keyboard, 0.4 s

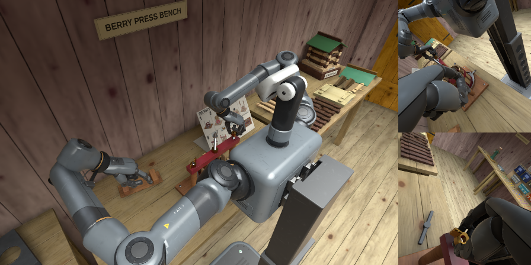R 162 753 869, 0 100 0, 100 -1 -6, 19, tips 16 27 124, 25 63 125, 6 63 125, -14 43 56. L -238 653 479, 0 100 0, -89 0 -46, 0, tips 35 -77 94, 30 -110 121, 6 -41 65, -13 -37 59. Base. Camera 1057, -1 66 75, 100 1 0

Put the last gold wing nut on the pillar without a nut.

R> f1 s3 x14
